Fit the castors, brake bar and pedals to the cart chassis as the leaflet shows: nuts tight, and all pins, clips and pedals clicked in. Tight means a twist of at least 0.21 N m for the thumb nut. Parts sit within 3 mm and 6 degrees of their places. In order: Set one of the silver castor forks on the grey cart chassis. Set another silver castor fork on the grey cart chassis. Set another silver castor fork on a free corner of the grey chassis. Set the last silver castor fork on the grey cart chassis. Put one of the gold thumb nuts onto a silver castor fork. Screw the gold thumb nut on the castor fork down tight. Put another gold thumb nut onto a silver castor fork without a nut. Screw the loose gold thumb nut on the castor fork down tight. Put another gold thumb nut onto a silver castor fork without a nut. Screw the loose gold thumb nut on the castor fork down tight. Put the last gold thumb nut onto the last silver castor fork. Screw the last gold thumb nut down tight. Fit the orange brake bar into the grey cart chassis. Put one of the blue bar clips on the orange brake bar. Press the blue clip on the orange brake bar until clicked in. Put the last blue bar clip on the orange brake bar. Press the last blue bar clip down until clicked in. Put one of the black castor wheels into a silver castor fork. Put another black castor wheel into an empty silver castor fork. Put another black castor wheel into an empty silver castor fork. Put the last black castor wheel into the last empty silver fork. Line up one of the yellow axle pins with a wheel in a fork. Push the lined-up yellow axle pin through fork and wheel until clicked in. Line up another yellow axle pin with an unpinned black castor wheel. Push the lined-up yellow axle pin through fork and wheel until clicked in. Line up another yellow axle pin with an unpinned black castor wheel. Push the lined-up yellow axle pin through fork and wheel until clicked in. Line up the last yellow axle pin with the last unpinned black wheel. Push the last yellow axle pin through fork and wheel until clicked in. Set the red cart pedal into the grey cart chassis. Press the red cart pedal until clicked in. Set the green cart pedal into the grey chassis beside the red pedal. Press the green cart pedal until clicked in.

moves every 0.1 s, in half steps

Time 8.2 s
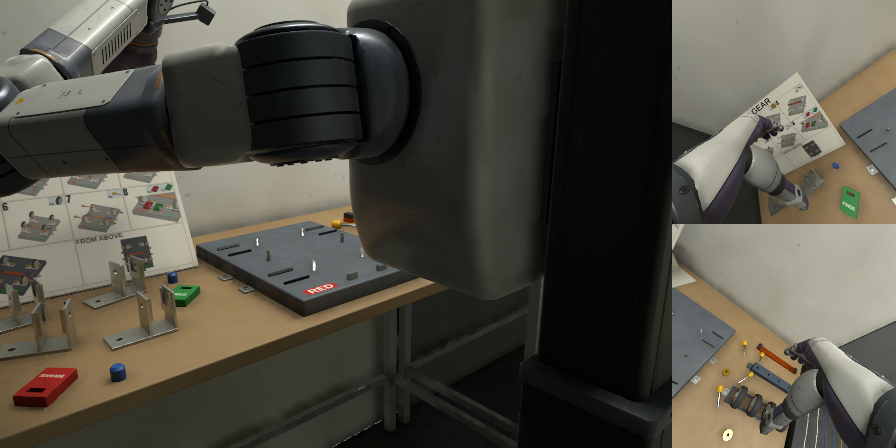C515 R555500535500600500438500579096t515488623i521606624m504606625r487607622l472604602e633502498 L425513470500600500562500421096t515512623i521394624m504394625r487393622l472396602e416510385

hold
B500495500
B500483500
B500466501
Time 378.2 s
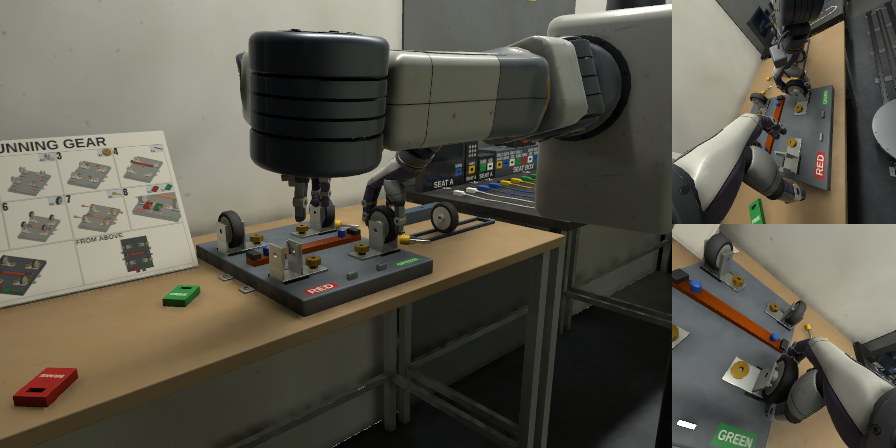C515 R528565495500600501445499584063t515506624i524589625m506579624r490543556l478542551e583498543 L494544446500600500474500404084t515503624i524404625m507403625r490460566l478461560e501502344

R500512500
R500512500
R500510500
hold
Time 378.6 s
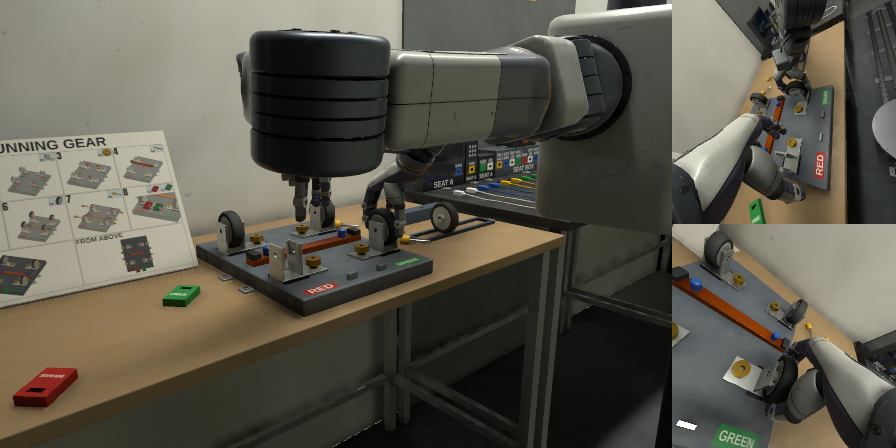C515 R528566495500600501445499584063t515506624i523588625m506579624r490543556l478542551e583499543 L494544446500600500474500404084t515503624i524404625m507403625r490460566l478461560e501502344

R502508501498500499500
R500500500
hold
hold
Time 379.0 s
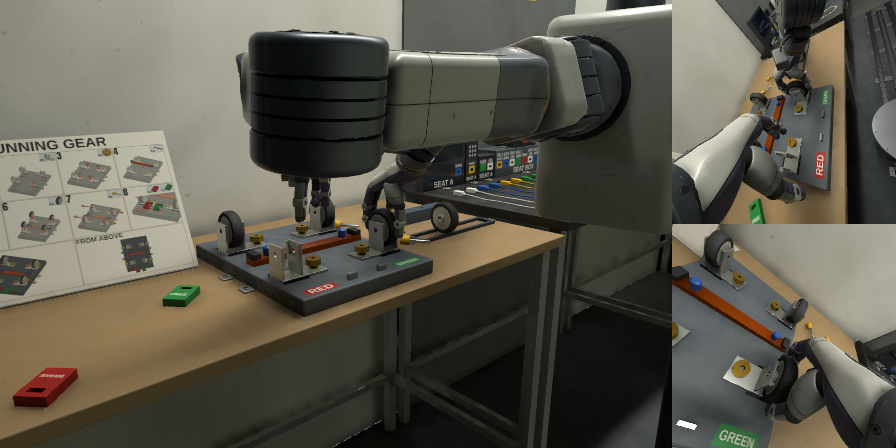C515 R528566495500600501445500584063t515506624i523589625m506579624r490543556l478542551e583500543 L494544446500600500474500404084t515503624i524404625m507403625r490460566l478461560e501502344

hold
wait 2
Rt500508500i499493500 Lt500503500i500497500m500497500
Rt500501500i500500501m500499500
R502498501t500498500i500502500m500502500
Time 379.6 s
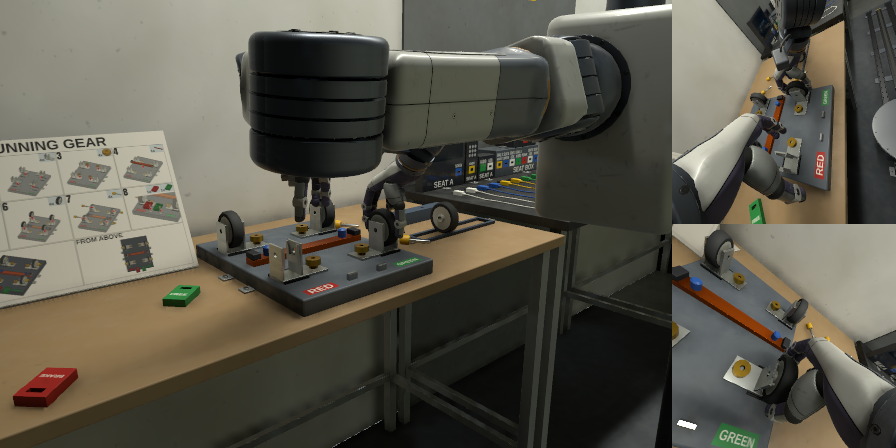C515 R528566495500600500445500584064t515505624i524589626m506579624r490543556l478542551e583500543 L494544446500600500474500404089t515505624i524401625m507401625r490460566l478461560e501502344

Rt500496500i500504500m500505500
Rt500490500i500510499m500517500r500499502l500499501
Ri500510500m500516501r500500504l501497503
Rt500496500i500503500r500499505l501498505
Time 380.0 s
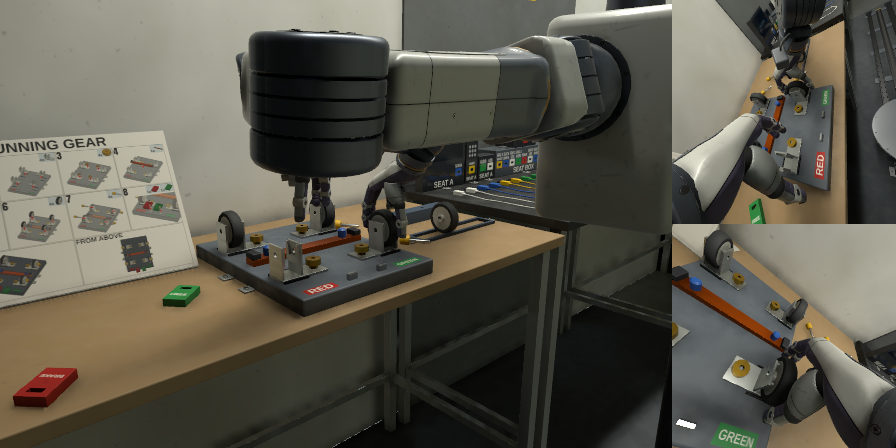C515 R528566495500600500445500584085t515496624i524599625m506593625r490542558l478540552e583500544 L494544446500600500474500404090t515506624i524400625m507401625r490460566l478461560e501502344

Rt500501500i500497500r500499503
Rr500497504l500500502
Rm501500500r500498503l500501503
Rr500498503 L500498500
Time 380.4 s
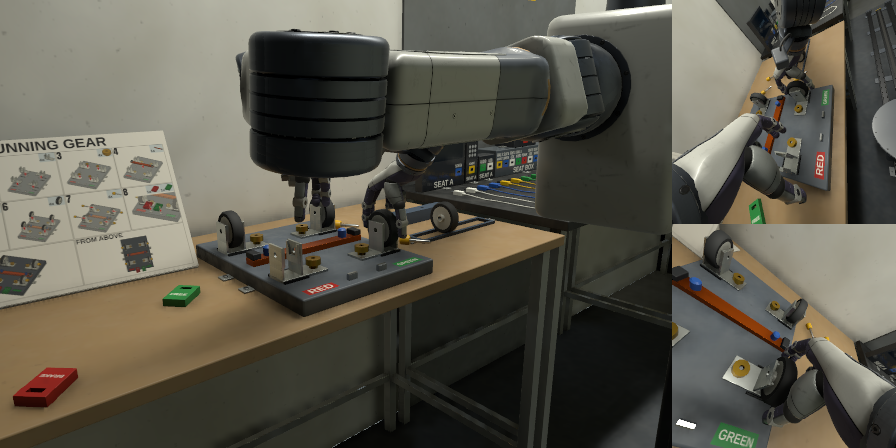C515 R528566495500600500445500584084t515497624i524596625m506596625r490540563l478539556e583500544 L494544446500600500474500404090t515506624i524400625m507401625r490460566l478461560e501502344

Rr500500502l500500503
R500488500r500500502 L505498507500498500500
R500464500 L516496522500494500500
R506436514500496500500 L534496547500488500500
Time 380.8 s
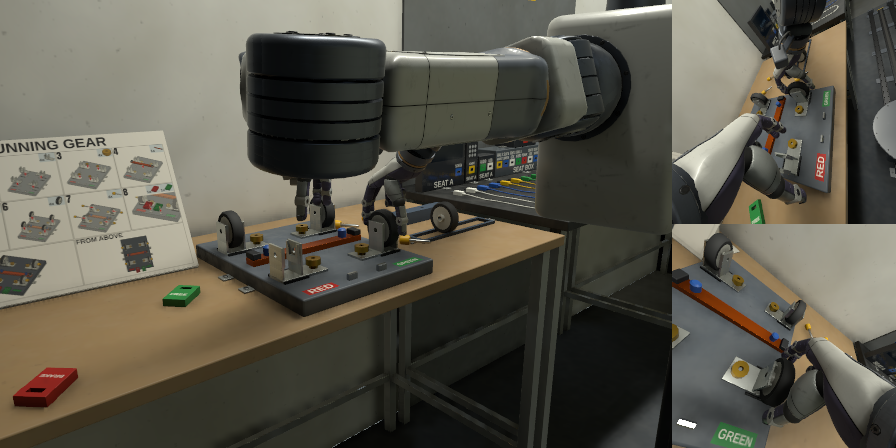C515 R528563495500600500445500584084t515497624i524596625m507596625r490540566l478539559e583498544 L495543447500600500475500403090t515506624i524400625m507401625r490460566l478461560e500503345

R516414538500492500500 L553500576500482500500
R536414569500484500500e583446558 L568506597500476500500
R554430599500478500500e624452577 L578510609500472500500
R571450614500472500500e657470584 L582512614500470500500
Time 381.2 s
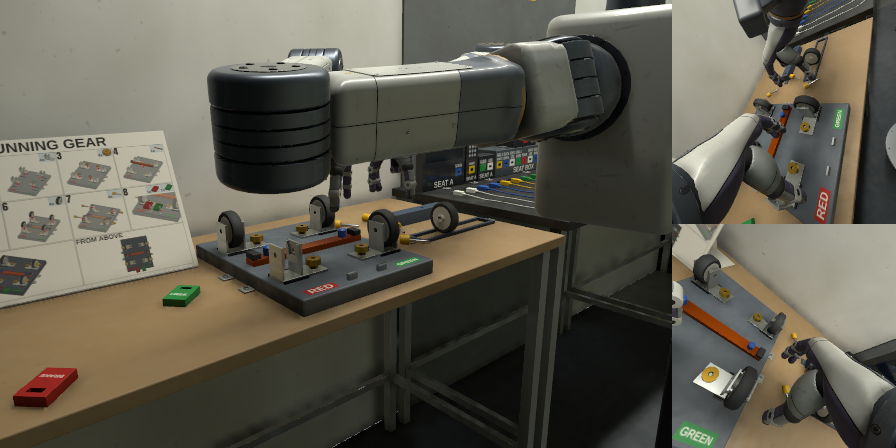C515 R534548507500600501438499578084t515497624i524596625m507596625r490540566l478539559e598489554 L507544464500600500490500401090t515506624i524400625m507401625r490460566l478461560e490508360

R580464617498470499500e680488575 L580514613500470500500
R589468613500468500500e695498559 L580516613502470501500
R598474606500468500500e704514538 L578518609502470501500
R606478599500468500500e708522513 L580518610500472500500
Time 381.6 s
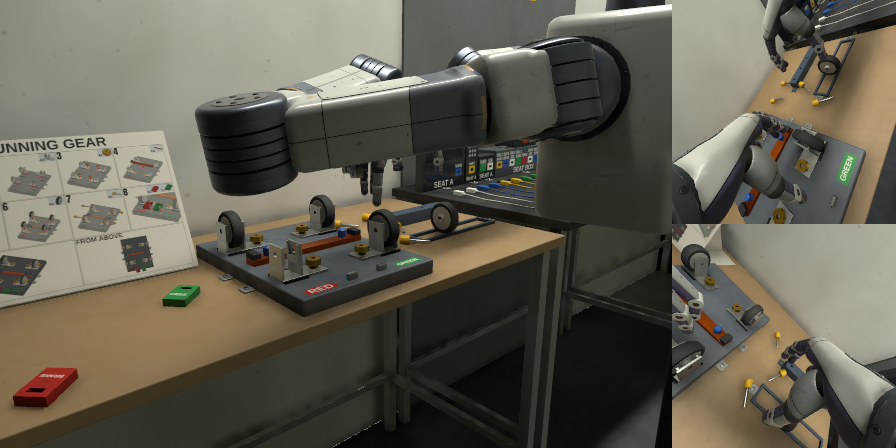C515 R551541529500600500423500563084t515497624i524596625m507596625r490540566l478539559e635488566 L523547486500600500509500400090t515506624i524400625m507401625r490460566l478461560e481514392

R614482592500468500500e712528488 L580518610500472500500
R620484584500468500500 L581520611500472500500
R627484577500468500500 L581520611502470501500e542516667
R631486565500468500500 L581520611502470501500e560512661
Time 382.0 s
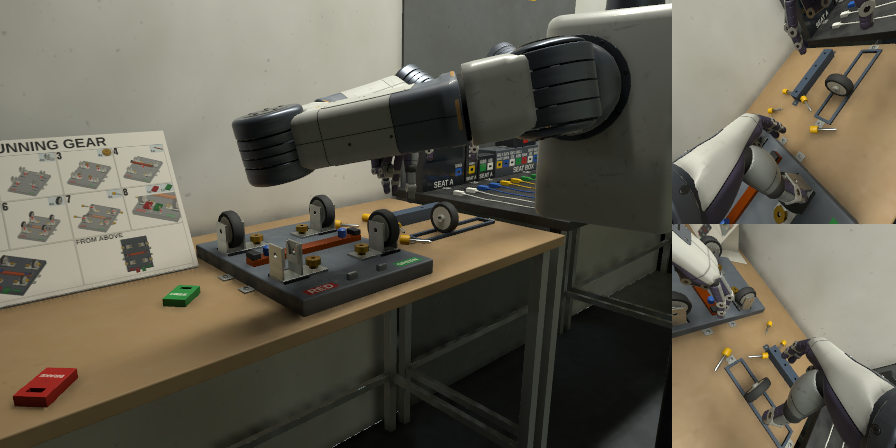C515 R574538545500600500411500545084t515497624i524596625m507596625r490540566l478539559e675494560 L538551508500600499528499404090t515506624i524400625m507401625r490460566l478461560e486518427

R636488554500468500500 L580522610502472501500e570508646
R639490545501468498500 L578524609500472500500
R643492538501468498500 L580526610500472500500
R644494527501468498500 L581526608500472500500e600500614
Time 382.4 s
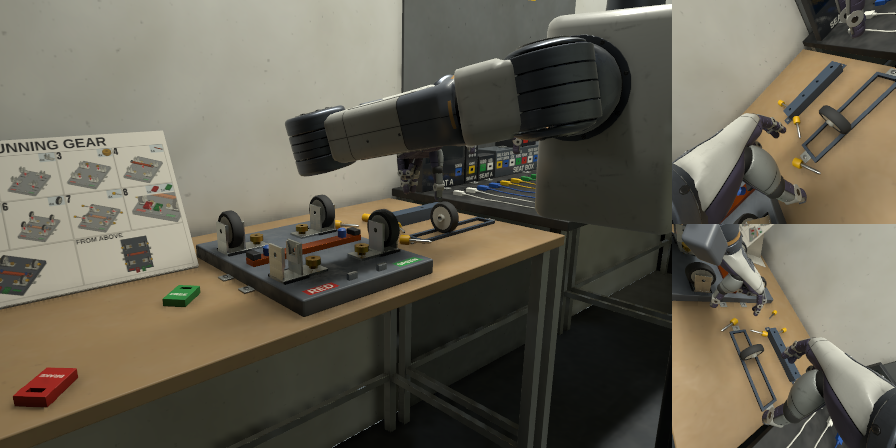C515 R600536554500600500403500525084t515497624i524596625m507596625r490540566l478539559e705504540 L554556529500600499546499411090t515506624i524400625m507401625r490460566l478461560e501520454

R646496519500470500500e583554383 L579530608502472501500e605478605
R628498511500474500500 L566528594502476501500e591478580
R595502505498480499500 L547526566503484499500e573494555
R556504500499488497500 L525520538503490499500
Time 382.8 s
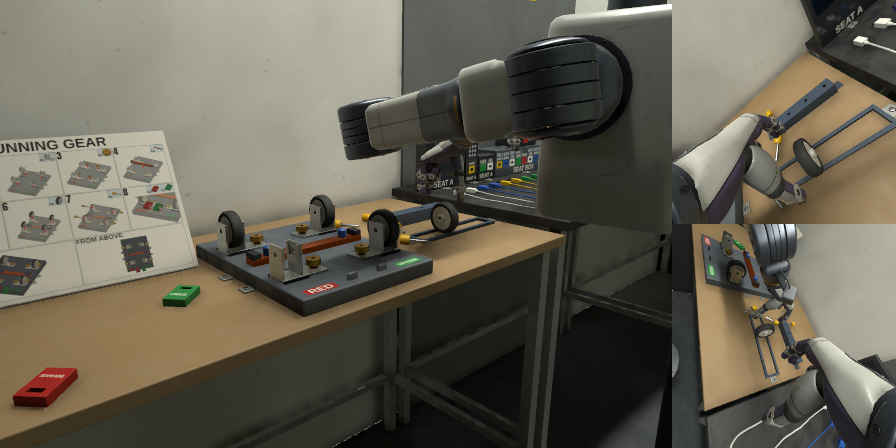C515 R625535557498600500400498508084t515497624i524596625m507596625r490540566l478539559e717513520 L567561547500600499560500420090t515506624i524400625m507401625r490460566l478461560e520517471

R525502500499494497500 L508514518
R509500500 L502506508
R504500502501498498500
hold
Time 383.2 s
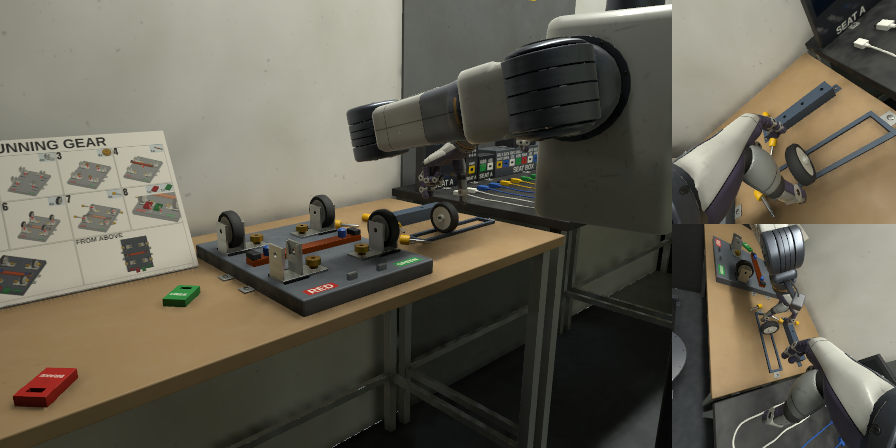C515 R629536557500600500400500505084t515497624i524596625m507596625r490540566l478539559e719514517 L569563550500600500562500421090t515506624i524400625m507401625r490460566l478461560e523518473

R500500500
hold
hold
Ri500501500m500499500
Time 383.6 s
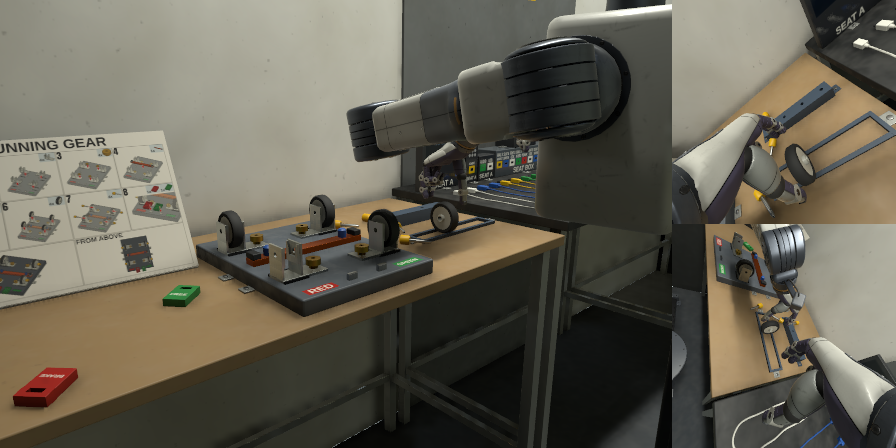C515 R629536557500600500400500505084t515497624i524596625m507596625r490540566l478539559e718514518 L569563550500600500562500421090t515506624i524400625m507401625r490460566l478461560e523518473

Rt500498500i498503500m499486498
Rt500494500i495506500m498460482
Rt500492499i493507499m499454463
Rt500493498i493506498m501465453
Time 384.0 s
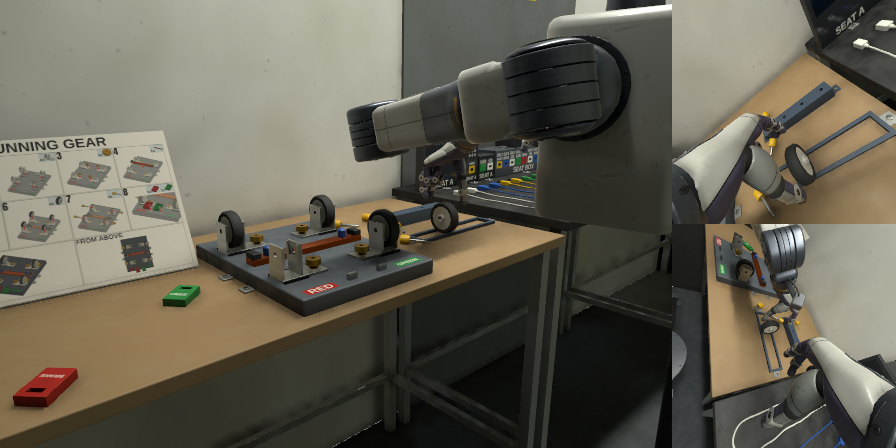C515 R629536557500600500400500505074t515491624i519603625m505558608r490540566l478539559e718514518 L569563550500600500562500421090t515506624i524400625m507401625r490460566l478461560e523518473

Rt500496499i496503499
Rm501496485
Rm500499496
hold
hold
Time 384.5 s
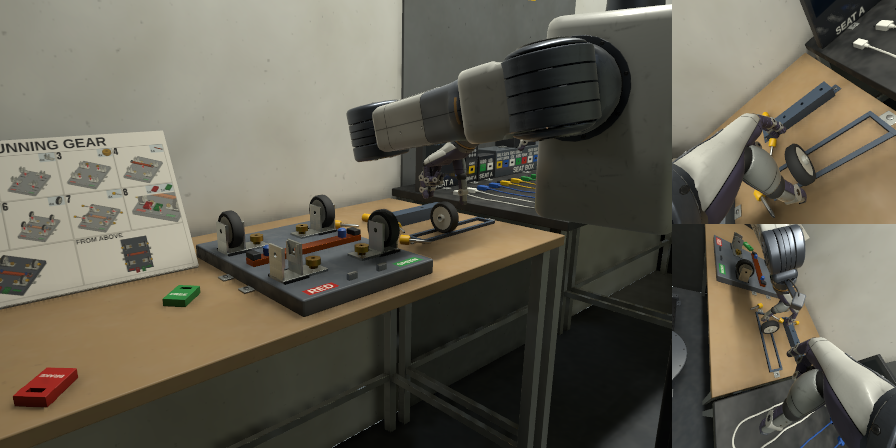C515 R629536557500600500400500505072t515487623i515606624m506544574r490540566l478539559e718514518 L569563550500600500562500421090t515506624i524400625m507401625r490460566l478461560e523518473

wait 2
L500510500
L498524499498500499500
L498540499
L498550499
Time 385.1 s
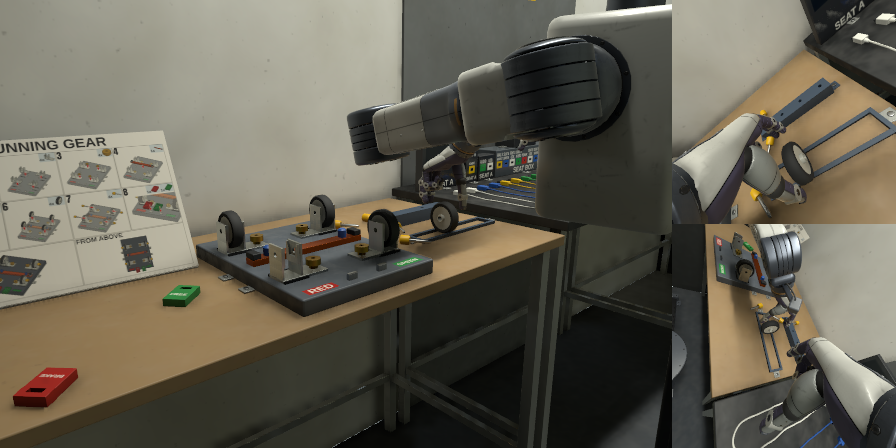C515 R629536557500600500400500505072t515487623i515606624m506544574r490540566l478539559e718514518 L568567549500600500562499421090t515506624i524400625m507401625r490460566l478461560e523520472

L500546500
L500538500
L500522500
L500514500
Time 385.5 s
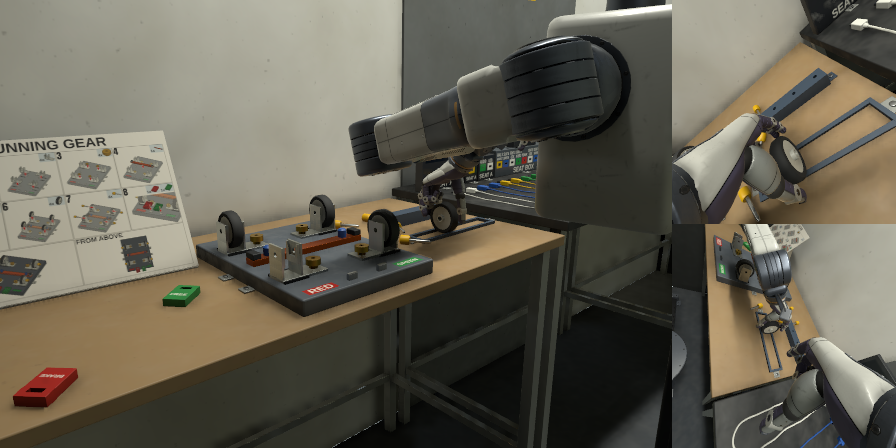C515 R629536557500600500400500505072t515487623i515606624m506544574r490540566l478539559e718514518 L568574549500600500562499421090t515506624i524400625m507401625r490460566l478461560e523524471

L500506500
hold
hold
Lt500494500i500505500m500505500
hold
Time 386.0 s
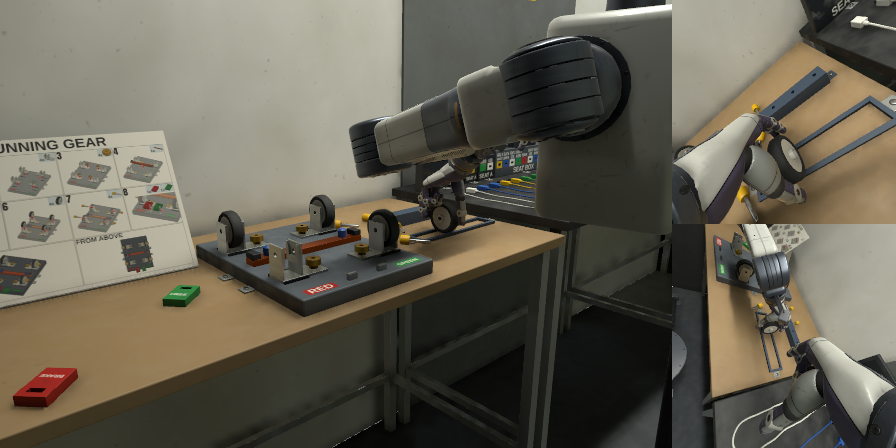C515 R629536557500600500400500505072t515487623i515606624m506544574r490540566l478539559e718514518 L568575549500600500562499421088t515504624i524402626m507401625r490460566l478461560e524525471

Lt500495500i500504500m500505500
Lt500495500i500504500m500505500
Lt500495500i500505500m500505500
Lt500495500m500505500
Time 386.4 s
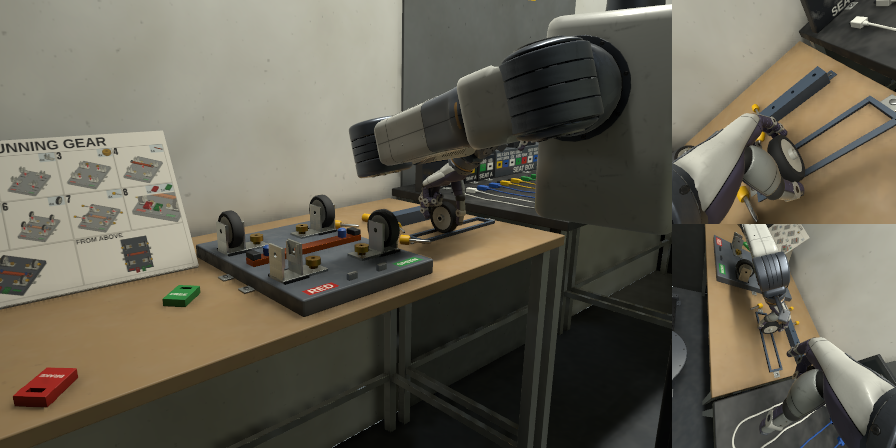C515 R629536557500600500400500505072t515487623i515606624m506544574r490540566l478539559e718514518 L568575549500600500562499421074t515497624i524408626m507408625r490460566l478461560e523525471

Lt500500501i500504500m500505500
Lt500501500i500505500m499500500
Lt500495500i500501500m500501500
Lt501487500i499502500m500504500r500499498l501500498
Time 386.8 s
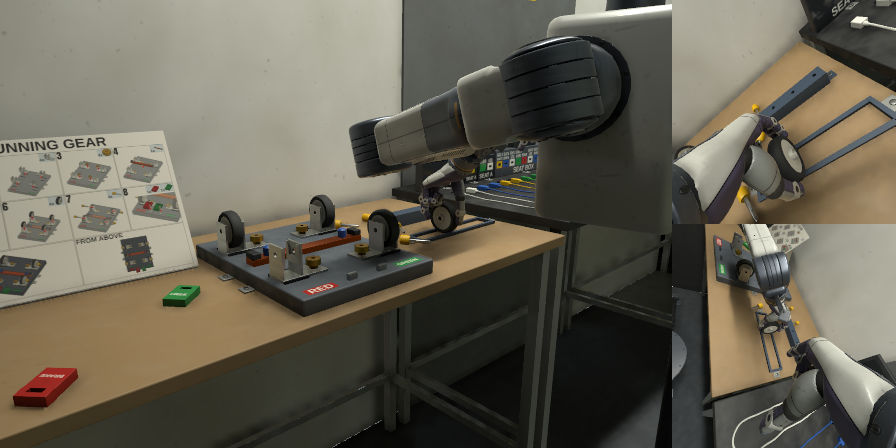C515 R629536557500600500400500505072t515487623i515606624m506544574r490540566l478539559e718514518 L568575549500600500562499421072t515498624i524411625m506410625r490460566l478461560e524525471

Lt501480499i499506500m500508499r500500497
Lt501481499i499508500m500509499l501500497
L500498500t500482499i499510500m500510499r500500497
L500478500r500500497l501500497
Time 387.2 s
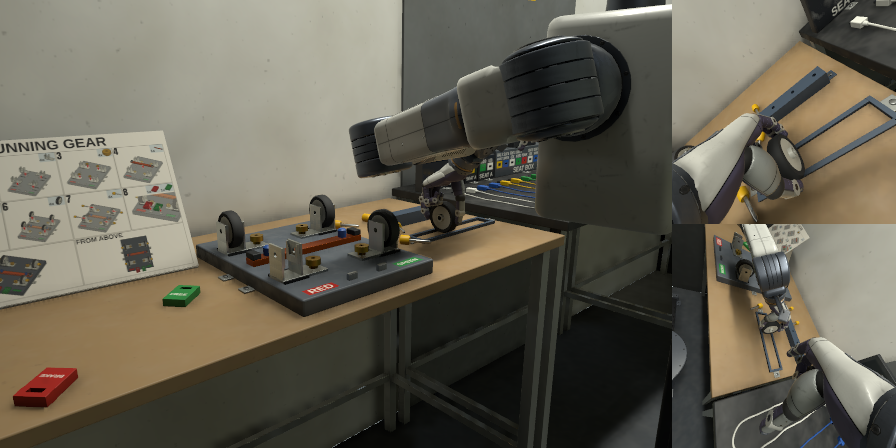C515 R629536557500600500400500505072t515487623i515606624m506544574r490540566l478539559e718514518 L568575549500600500562499421069t515494624i524411625m506411625r490460563l479461557e524525471

L497450496r500500497e493468505
L484416483m500510499r500500497l500500498
L466394466r500499497l500500498e453430486
L442400440e425422462
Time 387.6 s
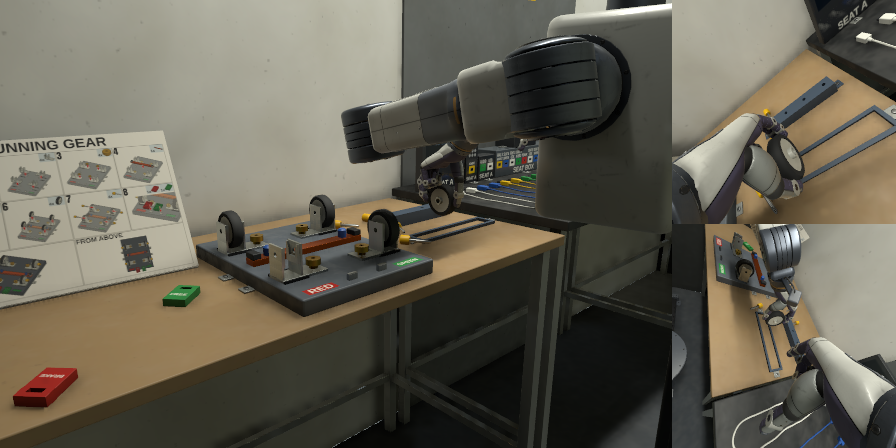C515 R629536557500600500400500505072t515487623i515606624m506544574r490540566l478539559e719514518 L566561546500600500562500421069t515494624i524411625m506411625r490460559l479461554e519517470

L422418420r500499498l500499498e408408440
L407438403e397430413
L402452398e403456401
L401464396r499499499l500499499e409478390
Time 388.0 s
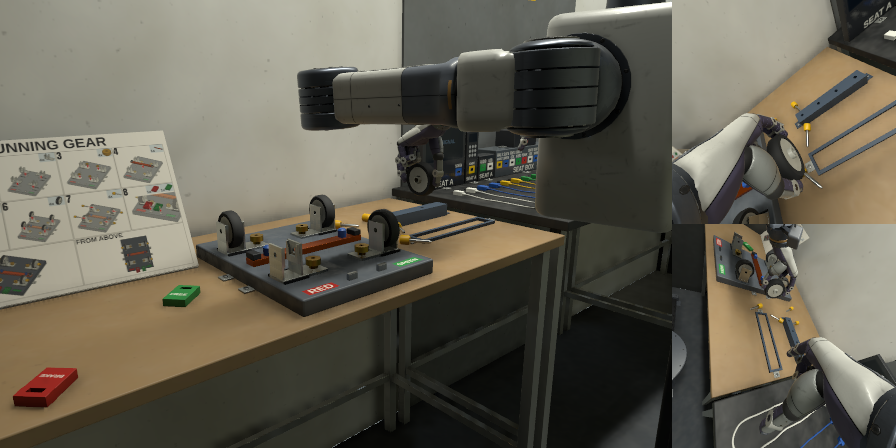C515 R629536557500600500400500505072t515487623i515606624m506544574r490540566l478539559e719513517 L549548529500600500562500421069t515494624i524411625m506411625r490459557l479460552e500503456

L400470395e417488379
L398476394e425490365
L397482391r500498499l500499499e437496358
L397486391e447500347
